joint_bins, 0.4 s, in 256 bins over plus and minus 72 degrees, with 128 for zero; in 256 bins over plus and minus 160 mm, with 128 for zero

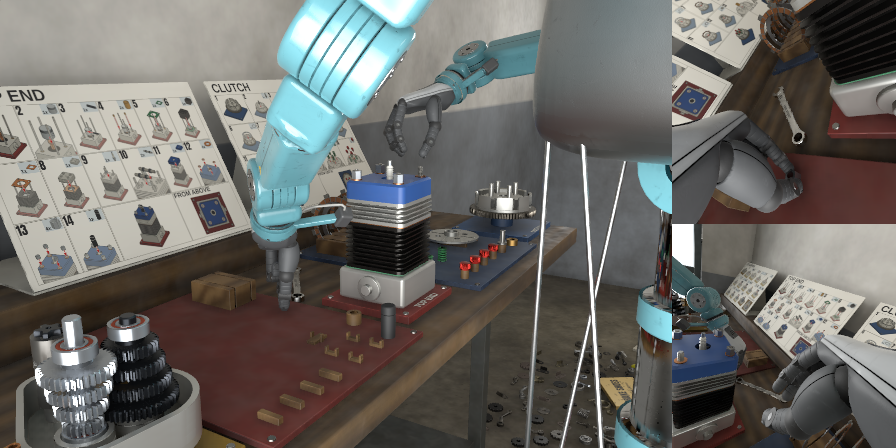R joints 50 4 -28 36 79 -71 -53, 515 -29 210, -32 39 -86, 52 84 19, 21, tips 15 29 125, 21 65 125, 4 65 125. L joints 22 31 -46 61 47 -25 -6, 462 271 14, 0 0 -100, -93 37 0, 0, tips 16 -36 123, 16 -59 124, 7 -43 66. Torso joints 512. Base. Camera -312 704 340, 80 -55 -23, -57 -82 -1

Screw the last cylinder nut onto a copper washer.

128 128 128 128 128 128 128 55 128 128 128 128 128 128 128 128 128 128 128 128 128 128 128 128 0 128 128 128 128 128 128 128 128 126 128 128 128 128
